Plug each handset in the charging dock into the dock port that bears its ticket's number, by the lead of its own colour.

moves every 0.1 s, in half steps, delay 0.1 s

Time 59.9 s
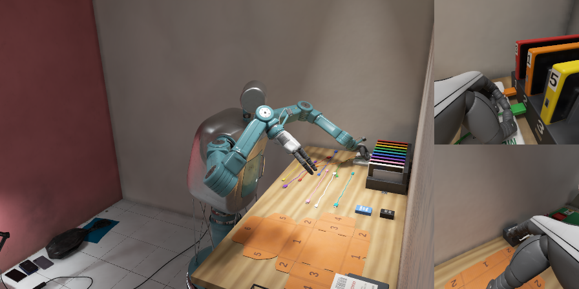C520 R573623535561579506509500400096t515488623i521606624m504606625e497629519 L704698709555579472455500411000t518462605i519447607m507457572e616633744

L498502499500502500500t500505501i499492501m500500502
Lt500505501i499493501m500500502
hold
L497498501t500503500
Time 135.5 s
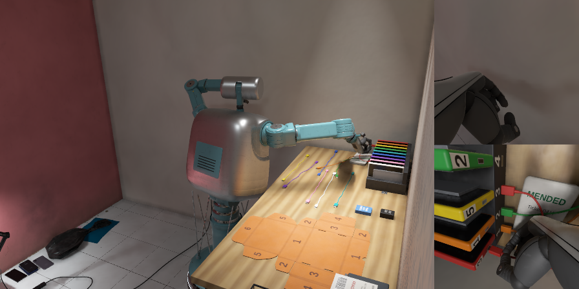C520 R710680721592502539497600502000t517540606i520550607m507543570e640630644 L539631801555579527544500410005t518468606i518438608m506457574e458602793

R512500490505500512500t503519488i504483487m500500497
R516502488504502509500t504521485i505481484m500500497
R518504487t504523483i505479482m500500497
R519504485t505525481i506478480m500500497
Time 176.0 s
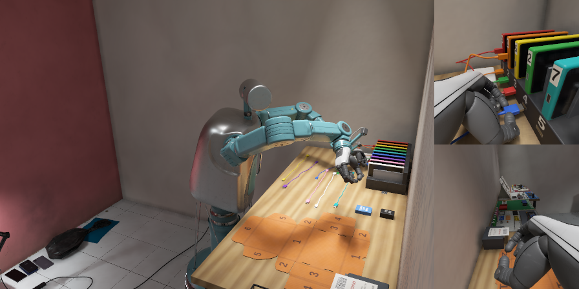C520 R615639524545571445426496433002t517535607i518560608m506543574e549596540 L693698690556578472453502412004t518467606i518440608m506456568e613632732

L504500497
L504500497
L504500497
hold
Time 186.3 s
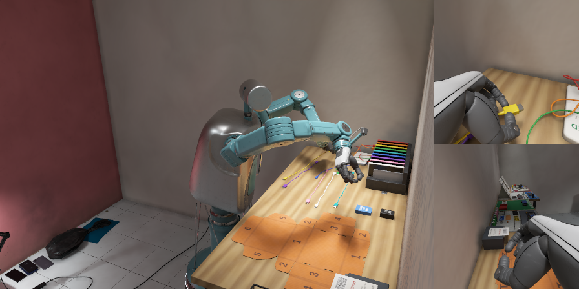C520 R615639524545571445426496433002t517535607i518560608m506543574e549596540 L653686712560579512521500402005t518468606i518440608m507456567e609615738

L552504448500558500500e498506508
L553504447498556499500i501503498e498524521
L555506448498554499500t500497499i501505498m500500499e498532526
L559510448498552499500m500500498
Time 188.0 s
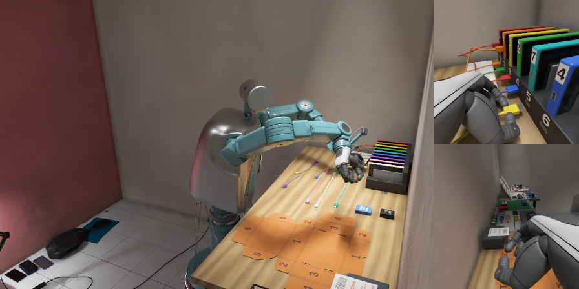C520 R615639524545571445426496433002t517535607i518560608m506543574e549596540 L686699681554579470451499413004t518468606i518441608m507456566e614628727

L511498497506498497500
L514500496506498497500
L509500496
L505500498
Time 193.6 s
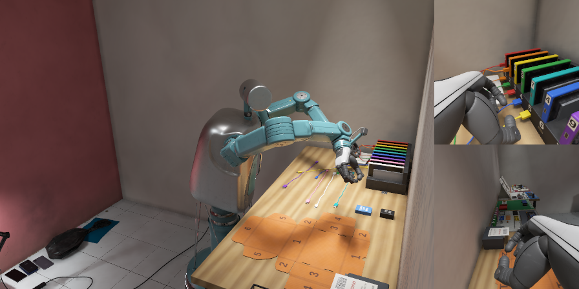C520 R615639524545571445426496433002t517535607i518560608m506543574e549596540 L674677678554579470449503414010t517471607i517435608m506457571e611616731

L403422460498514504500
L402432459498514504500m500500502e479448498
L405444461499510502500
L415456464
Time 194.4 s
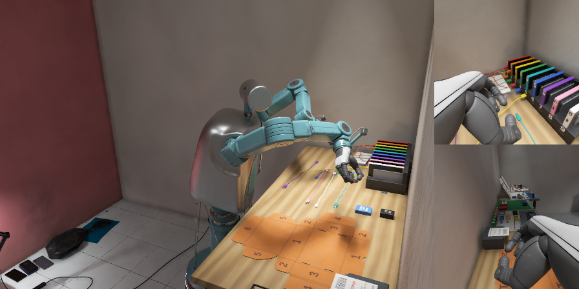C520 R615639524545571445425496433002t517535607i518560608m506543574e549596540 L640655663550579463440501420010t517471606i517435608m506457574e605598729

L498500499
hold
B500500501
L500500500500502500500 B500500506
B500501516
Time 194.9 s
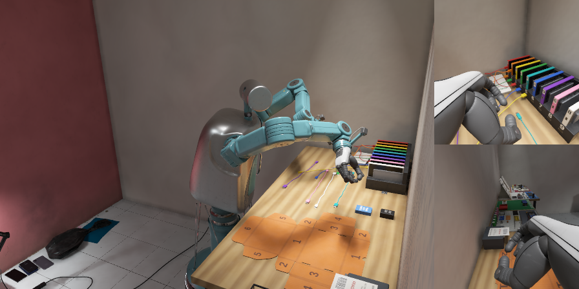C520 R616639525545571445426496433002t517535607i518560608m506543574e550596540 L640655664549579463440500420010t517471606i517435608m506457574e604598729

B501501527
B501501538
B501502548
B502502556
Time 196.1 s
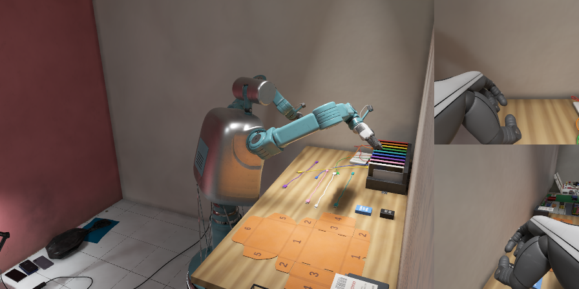C520 R670639606566571476470495405002t517535607i518560608m506543574e603596583 L620655738561579493488500401010t517471606i517435608m506457574e559598775

B501502562
B501502555
B501502546
B501501536
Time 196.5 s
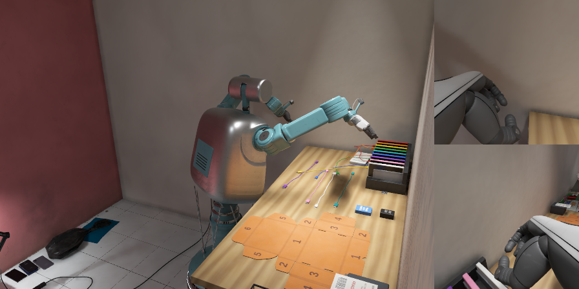C520 R677639640570571488488495401002t517535607i518560608m506543574e617596606 L604655760562579504507500400010t517471606i517435608m506457574e536598786

B501501526
B501501515
hold
hold
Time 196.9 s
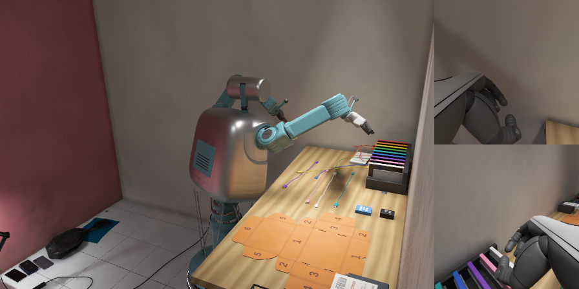C520 R678639653571571493495495400002t517535607i518560608m506543574e621596617 L597655768561579508514500401010t517471606i517435608m506457574e526598789

hold
hold
hold
R489510508503502499500t500494500i499505500
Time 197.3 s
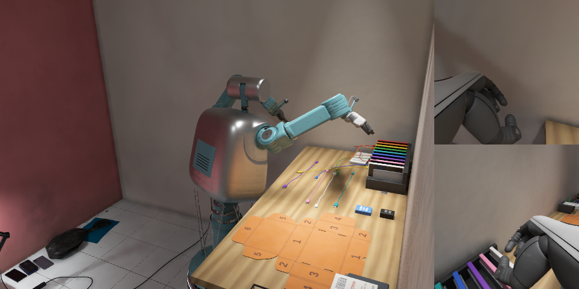C520 R679639652571571493495496400002t517535607i518560608m506543574e621596616 L597655767561579509513500401010t517471606i517435608m506457574e526598789

R476520515507504499500
R475526521518508500500
R479528523529512502500i500502500
R478532525537520504500t500499500
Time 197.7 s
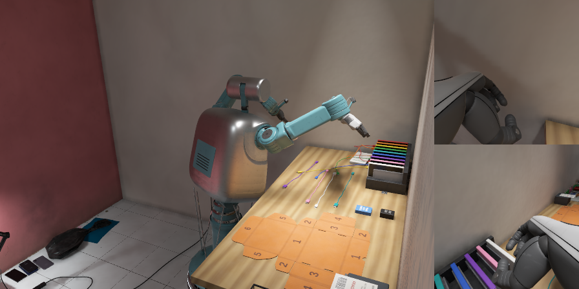C520 R674644656570571497490505401010t517529606i517565608m506544574e622597617 L597655767561579509513500401010t517471606i517435608m506457574e526598789

R474534527541526504500
R472534528545532506500
R469532524546538506500
R466530521544542507500
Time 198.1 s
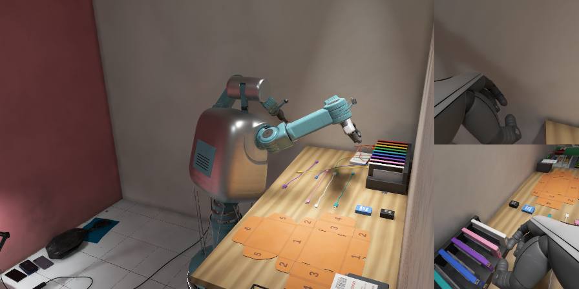C520 R668652662568573505467537413010t517529606i518565608m506544574e624602616 L597655767561579509513500401010t517471606i517435608m506457574e526598789

R465530520540546510500
R463530519536548513500e505512496
R460528515533550515500e502508492
R459526514530552516500
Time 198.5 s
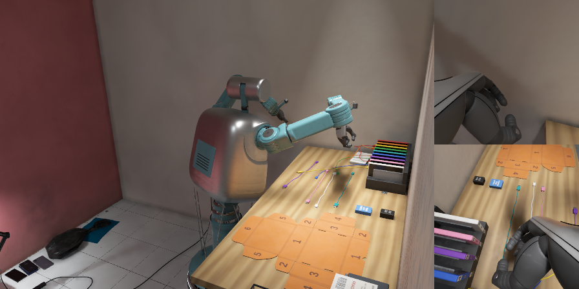C520 R661657666564576503441552439011t517529606i518565608m506544574e625604616 L597655767561579509513500401010t517471606i517435608m506457574e526598789

R456526515527552517500
R456526515522552518500
R454526514519554519500
R454526514517554520500
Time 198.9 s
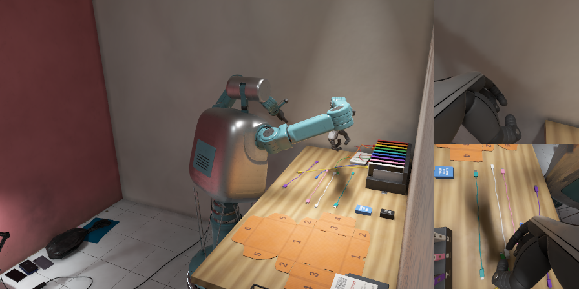C520 R651663668554584494417551477011t517529606i518565608m506544574e626607614 L597655767561579509513500401010t517471606i517435608m506457574e526598789

R452526513515554524500
R454526514512554524500
R454524514507554524500
R456524515504554527500e504514488
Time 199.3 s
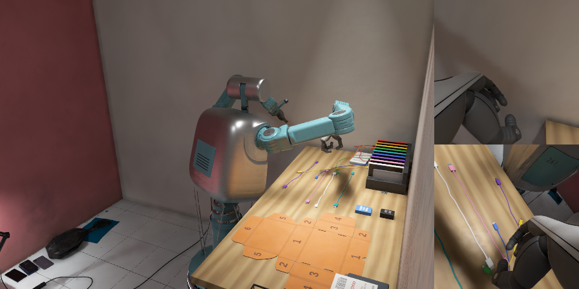C520 R640669671535592485409537517011t517529606i518565608m506544574e627611611 L597655767561579509513500401010t517471606i517435608m506457574e526598789

R456524515503554529500e502516488
R459526514500554530500e502518488
R460526515497554530500
R462524516497552530500
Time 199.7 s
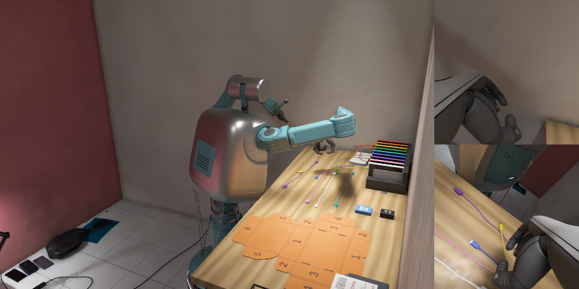C520 R630674674507597477417519552011t517529606i518565608m506544574e628615609 L597655767561579509513500401010t517471606i517435608m506457574e526598789

R461526518497552532500
R465528520493550535500
R466530521490550536500
R469530520490548536500
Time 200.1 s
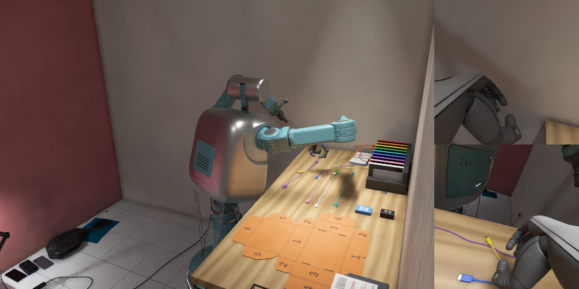C520 R620680678475594475440504580011t517529606i518565608m506544574e628620607 L597655767561579509513500401010t517471606i517435608m506457574e526598789

R472528519491544534500
R474530520491538529500
R475532518491530525500
R474536515493520517500
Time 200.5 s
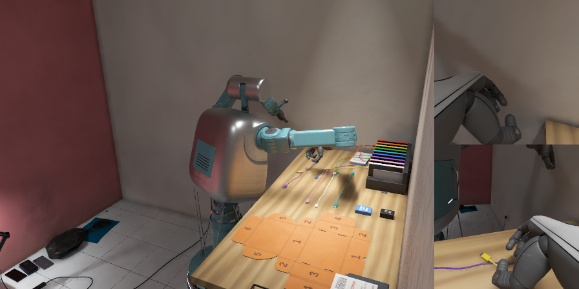C520 R613686682447583481466500594011t517529606i518565608m506544574e629626605 L597655767561579509513500401010t517471606i517435608m506457574e526598789

R475538514498510508500
R484524509
hold
R500500500500500500500
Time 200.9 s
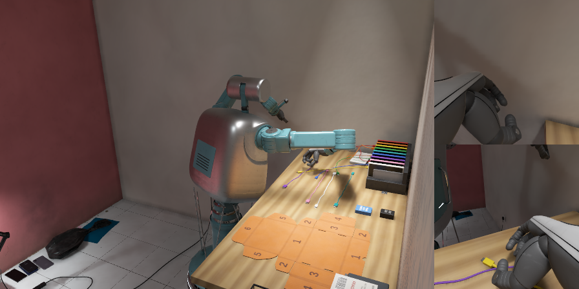C520 R609692685441579483473500596011t517529606i518565608m506544574e629630606 L597655767561579509513500401010t517471606i517435608m506457574e526598789

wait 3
R500502500
R502502501
hold
hold
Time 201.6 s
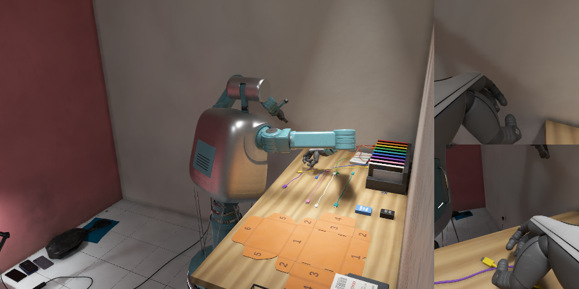C520 R609692685441579483473500596011t517529606i518565608m506544574e629630606 L597655767561579509513500401010t517471606i517435608m506457574e526598789

hold
R485512494500506500500
R471524491500512500500
R469528490500516500500e490502472
R475526491500518500500e491502475
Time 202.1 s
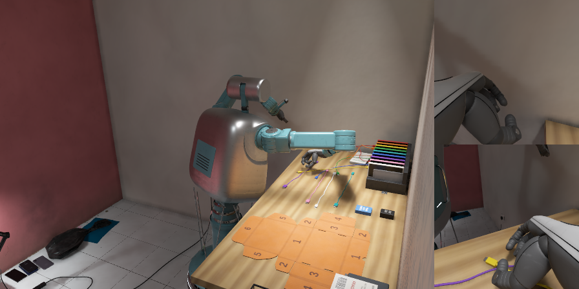C520 R606694684440579485477500597011t517529606i518565608m506544574e629631604 L597655767561579509513500401010t517471606i517435608m506457574e526598789

R480526494e495506484
R485526494500504500500e498510495
R492518498
R494512499
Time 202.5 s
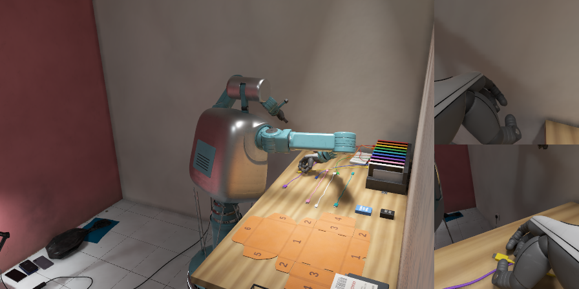C520 R602700683439579490485500599011t517529606i518565608m506544574e628632601 L597655767561579508513500401010t517471606i517435608m506457574e526598789

hold
R500502500
hold
Rt500505500i500495500
hold
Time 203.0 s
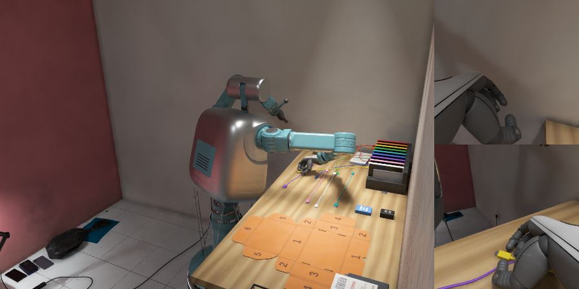C520 R601702683439579490485500599011t517529606i518565608m506544574e628633601 L597655767561579509513500401010t517471606i517435608m506457574e526598789

Ri500495500
Ri501494500
Rt500501500
Rt500501500i501494500
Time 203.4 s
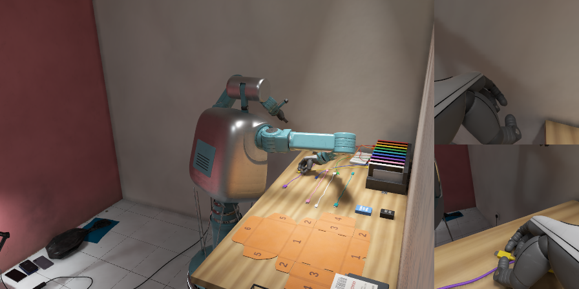C520 R601701683439579490485500599002t517534606i518559608m506543574e628633601 L597655767561579509513500401010t517471606i517435608m506457574e526598789

Ri500499499
Rt500500499i500498498
Rm500500497
Rt500502499i500497499
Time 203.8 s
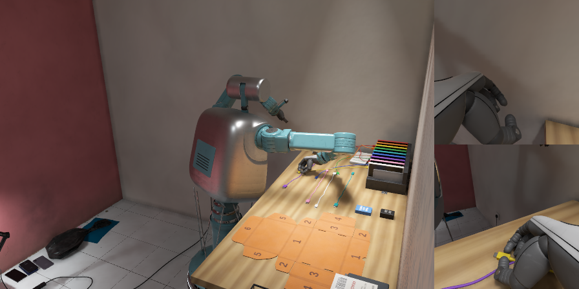C520 R601701683439579490485500599002t517534607i519557608m506543574e628633601 L597655767561579509513500401010t517471606i517435608m506457574e526598789

Rm500500497
Rm500500497
hold
hold
R500490504500502500500
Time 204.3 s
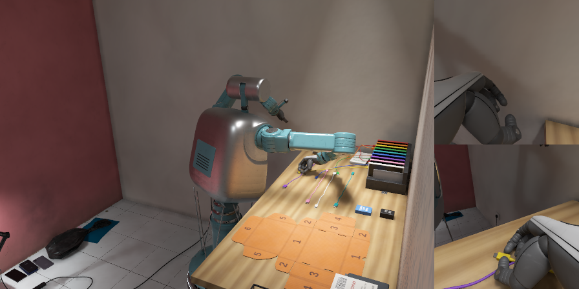C520 R601701683439579490485500599001t517533607i518557608m506544569e628632601 L597655767561579509513500401010t517471606i517435608m506457574e526598789

R502482510500504500500
R504480518500514500500
R506484528502522501500
R506492535502528501500
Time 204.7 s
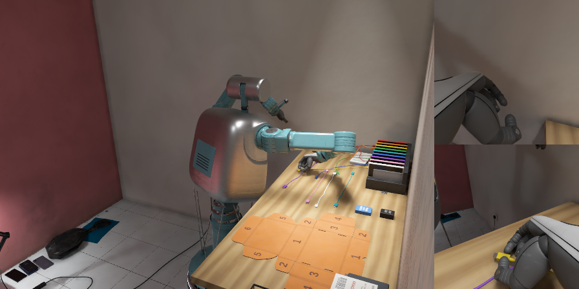C520 R601699685439579493489500599001t517534607i518557608m506544569e627631601 L597655767561579509513500401010t517471606i517435608m506457574e526598789

R505502537500528500500
R505510532500524500500
R504514527500516500500
R503518515500508500500
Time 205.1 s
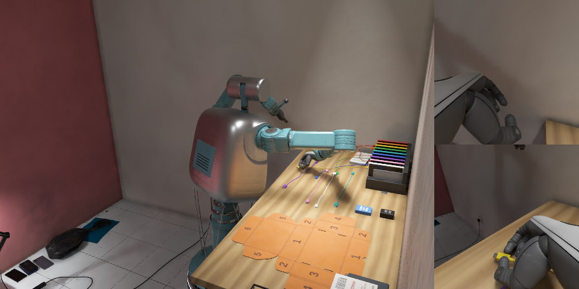C520 R603698693439579505509500600001t517534607i518557608m506544569e628630602 L597655767561579509513500401010t517471606i517435608m506457574e526598789

R501516507t500501499
Ri500499500
R500502500t500499500i500501500
Rt500498500i500502500
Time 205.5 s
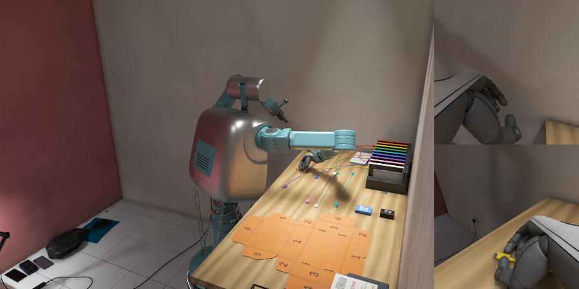C520 R603701695439579507512500599001t517534607i518557608m506544569e629631604 L597655767561579509513500401010t517471606i517435608m506457574e526598789

Rt500497500
Rt500497500i500503500
Rt500499500i499504500m500500502
Rt500501500m500499503
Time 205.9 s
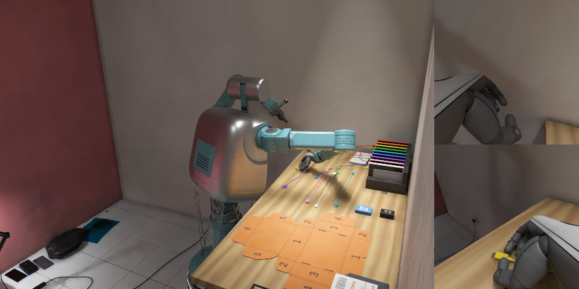C520 R603701695439579507512500599005t517531606i518559608m506544569e629631604 L597655767561579509513500401010t517471606i517435608m506457574e526598789

R500498500t500499500i499504499m500499503
R504490500t500497500i500504499m500500502
R512478499t500497500m500500502
R522468498
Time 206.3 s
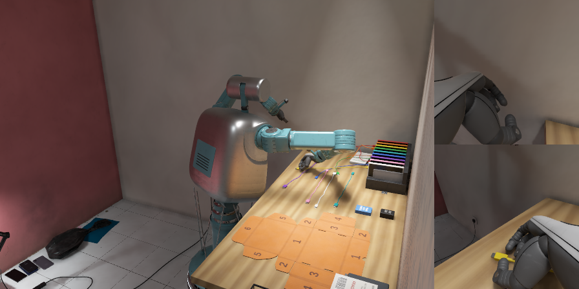C520 R604700695439579507512500599009t517529606i518564608m506543572e628630604 L597655767561579509513500401010t517471606i517435608m506457574e526598789

R531464496m500501502
R539462496
R540462494
R527476496
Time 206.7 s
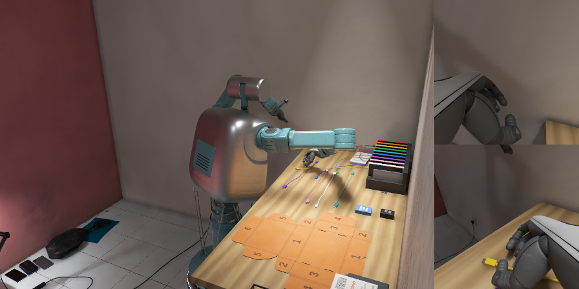C520 R609693694439579507512500599011t517528606i518566607m506543574e628628602 L597655767561579509513500401010t517471606i517435608m506457574e526598789

hold
hold
hold
hold
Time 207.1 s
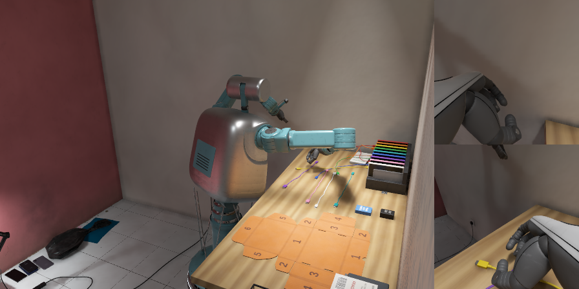C520 R613690694439579507512500599011t517528606i518566608m506544574e627627601 L597655767561579509513500401010t517471606i517435608m506457574e526598789

R481516501500498500500
R462534503500494500500
R458542503500492500500
R463542501500490500500
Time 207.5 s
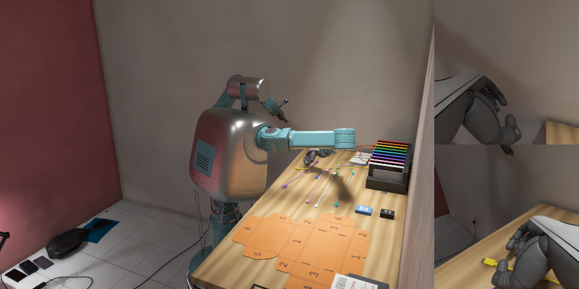C520 R608695694439579506509500600011t517528606i518566608m506544574e628628602 L597655767561579509513500401010t517471606i517435608m506457574e526598789

R472536501
R479530500
R487522500
R493514501
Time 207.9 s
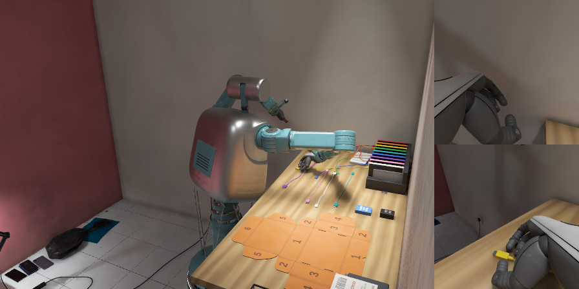C520 R602702694438579503506500600011t517528606i518566608m506544574e629632605 L597655767561579509513500401010t517471606i517435608m506457574e526598789

hold
hold
Rt500503501i500498501
Rt500505501i500496501
hold
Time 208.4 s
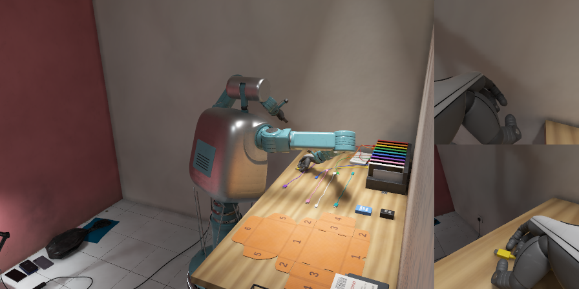C520 R602702694438579504506500600009t518530607i518564608m506544574e629632605 L597655767561579509513500401010t517471606i517435608m506457574e526598789

Ri500495500
Ri500495500
Rt499502499i500495500
Ri501495500
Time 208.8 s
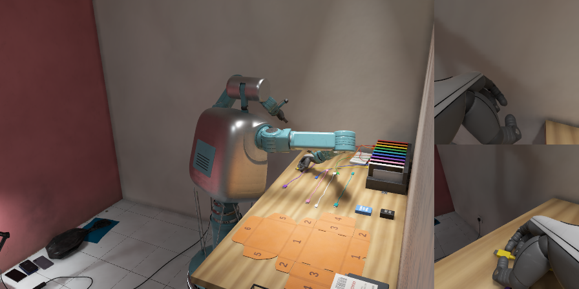C520 R602702694439579504506500600003t519533607i518560608m506544574e629632605 L597655767561579509513500401010t517471606i517435608m506457574e526598789

Rt499500499i500500501
Rt499501499i500498499m500500499
Rt499503498i500497498m500500497
Rt500503499
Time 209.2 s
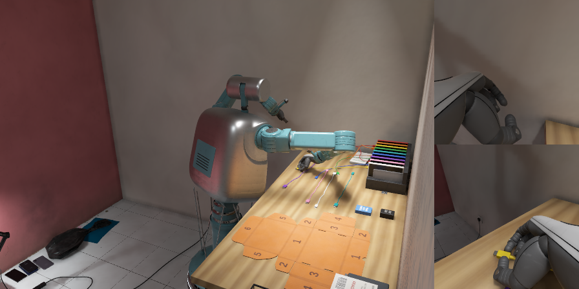C520 R602703694438579504506500600002t518533606i518558607m506544574e629632605 L597655767561579509513500401010t517471606i517435608m506457574e526598789

Rm500500497
Rm500500497
Rm500500497
Rm500500497
R501502498t500503499i501496499m500500497
R503490499t500505498i501494498m500500497
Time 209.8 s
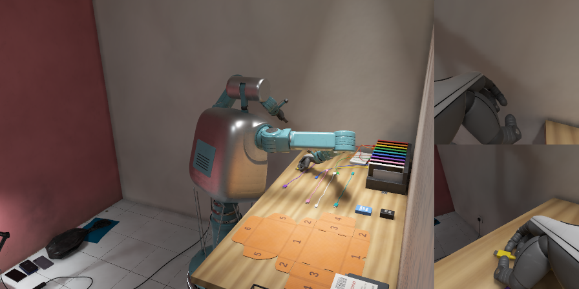C520 R602703694438579504506500600002t518534606i518558607m506544569e629632605 L597655767561579509513500401010t517471606i517435608m506457574e526598789

R507474499m500500497
R517456502500498500500m500500497
R528446503498496499500t500503499i501496499
R538446504491486500500i501497499m500501499
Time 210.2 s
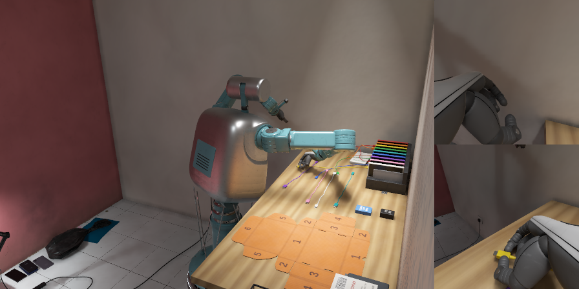C520 R603698694438579503505500600002t518534606i518557608m506544565e629630604 L597655767561579509513500401010t517471606i517435608m506457574e526598789

R547452505484472501500m500500501
R553456508476460499500i500497498
R553462508473454495500
R550468508471450491500i500496498
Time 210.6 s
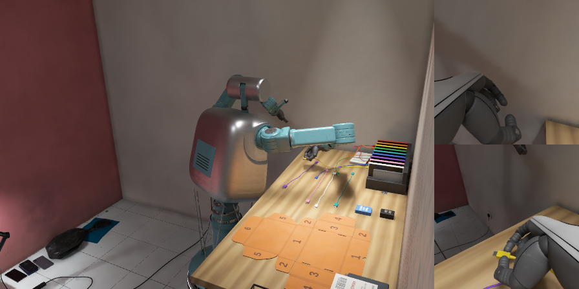C520 R613687694440578484487511599002t518534606i519557608m506544565e630624614 L597655767561579509513500401010t517471606i517435608m506457574e526598789

R548474507469446490500t500504498i501495497m500501499
R546478506471446487500t500505498
R542482506472446485500i501494497m500501498
R543486505472444481500t500506497i501493496
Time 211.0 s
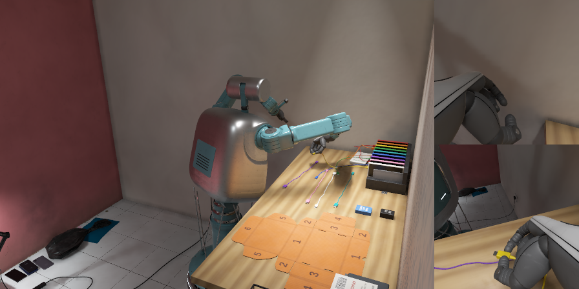C520 R625680695462574445451534580002t518534606i518557608m506545564e629620644 L597655767561579509514500401010t517471606i517435608m506457574e526598789

R542490506474444477500
R542492506477444474500t501506497
R541494504480444474500
R541496504484444471500
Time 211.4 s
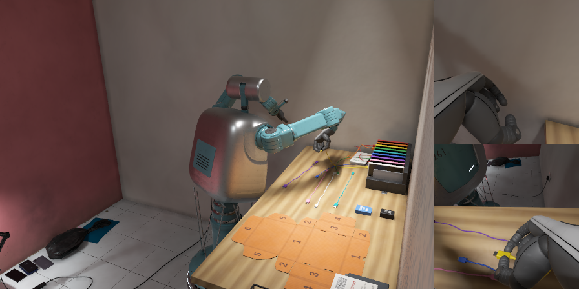C520 R636678695501566425432556548002t518534606i518557608m506545563e622620662 L597655767561579509513500401010t517471606i517435608m506457574e526598789

R543498505485444469500
R543498505489444469500
R543500505492444468500i501494497e493480501
R541500504496446469500t500505498e504482484
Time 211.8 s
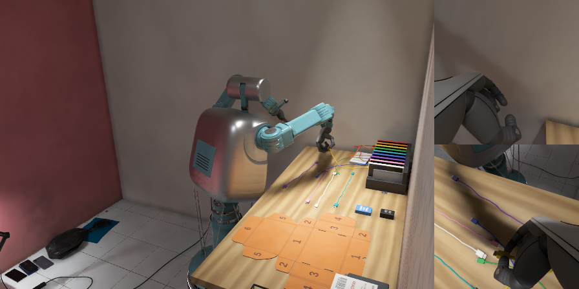C520 R645676696539555426433572518002t518534606i518557608m506545563e619617667 L597655767561579509513500401010t517471606i517435608m506457574e526598789

R543502505499446468500t500503499i501496498e511484472
R543502505503446468500t500502499i501497498m500500501e517488464
R544502503505444469500m500499502e524496450
R544500503510444469500e525494445
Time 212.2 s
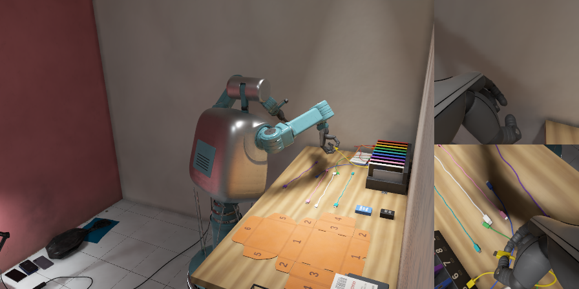C520 R656676698576540449450586493002t518534606i519557608m506545563e621614662 L597655767561579508513500401010t517471606i517435608m506457574e526598789

R546504504511446470500e520488441
R546502502516446470500e519486435
R549504501517446473500t500503499i500496498m500500501
R551504502519446476500e523512417
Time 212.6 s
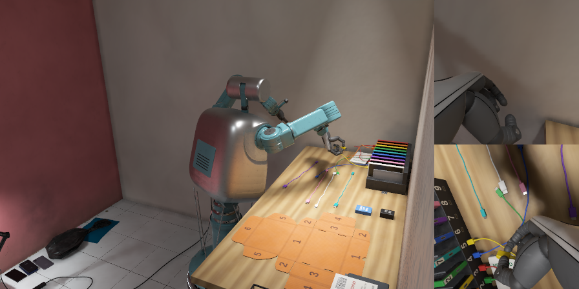C520 R666676700597523487475596485002t518534606i519558608m506544565e626612650 L597655767561579508513500401010t517471606i517435608m506457574e526598789

R554506504521446477500e525528407
R562508503522450480500
R570510501519458485500t500504498i501495497m500501499
R576512497512474490500t500505498m500501498e509542448
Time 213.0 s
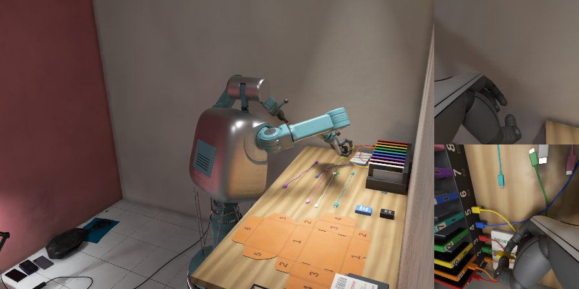C520 R678677703596506527496600495002t518534606i518558608m506544566e630616632 L597655767561579508513500401010t517471606i517435608m506457574e526598789

R578514494505488496500i501494497e508544472
R568516491t500506498i501493497m500500498e505528491
R556514489e502514501
R539510491t501505498i501494497
